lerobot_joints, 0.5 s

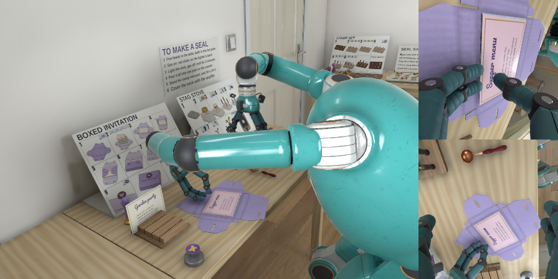R joints 123 56 -65 124 109 -95 -59, 370 -63 190, 0 1 -100, -91 41 0, 126, tips 0 -75 146, 12 74 147, -12 74 147. L joints 108 40 -85 61 124 -105 51, 479 103 37, -66 -4 -75, -75 -8 66, 12, tips 0 15 145, 12 -13 146, -12 -14 146. Torso joints 367. Base. Camera 65 953 607, 38 -85 -37, -92 -38 -7
{"right_j1.pos": 122.7, "right_j2.pos": 56.4, "right_j3.pos": -65.1, "right_j4.pos": 124.0, "right_j5.pos": 108.5, "right_j6.pos": -94.6, "right_j7.pos": -58.9, "right_grip.pos": 100, "right_thumb_x.pos": 0.0, "right_thumb_y.pos": -74.9, "right_thumb_z.pos": 145.5, "right_index_x.pos": 11.5, "right_index_y.pos": 74.1, "right_index_z.pos": 146.6, "right_middle_x.pos": -11.5, "right_middle_y.pos": 73.9, "right_middle_z.pos": 146.6, "left_j1.pos": 108.4, "left_j2.pos": 39.7, "left_j3.pos": -84.7, "left_j4.pos": 61.2, "left_j5.pos": 123.9, "left_j6.pos": -104.9, "left_j7.pos": 50.9, "left_grip.pos": 9, "left_thumb_x.pos": 0.0, "left_thumb_y.pos": 14.9, "left_thumb_z.pos": 145.4, "left_index_x.pos": 11.5, "left_index_y.pos": -13.5, "left_index_z.pos": 146.3, "left_middle_x.pos": -11.5, "left_middle_y.pos": -14.2, "left_middle_z.pos": 146.2, "t1.pos": 367.1, "forward.pos": 0.0, "left.pos": 0.0, "turn_left.pos": 0.0}

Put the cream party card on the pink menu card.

{"right_j1.pos": 122.9, "right_j2.pos": 56.5, "right_j3.pos": -65.0, "right_j4.pos": 124.0, "right_j5.pos": 108.6, "right_j6.pos": -94.7, "right_j7.pos": -58.8, "right_grip.pos": 100, "right_thumb_x.pos": 0.0, "right_thumb_y.pos": -74.9, "right_thumb_z.pos": 145.6, "right_index_x.pos": 11.5, "right_index_y.pos": 73.6, "right_index_z.pos": 146.8, "right_middle_x.pos": -11.5, "right_middle_y.pos": 73.6, "right_middle_z.pos": 146.8, "left_j1.pos": 114.9, "left_j2.pos": 41.3, "left_j3.pos": -84.5, "left_j4.pos": 59.6, "left_j5.pos": 127.7, "left_j6.pos": -110.6, "left_j7.pos": 51.3, "left_grip.pos": 11, "left_thumb_x.pos": 0.0, "left_thumb_y.pos": 15.2, "left_thumb_z.pos": 145.9, "left_index_x.pos": 11.5, "left_index_y.pos": -15.5, "left_index_z.pos": 146.3, "left_middle_x.pos": -11.5, "left_middle_y.pos": -14.3, "left_middle_z.pos": 146.2, "t1.pos": 366.3, "forward.pos": -0.2, "left.pos": 0.1, "turn_left.pos": 0.0}
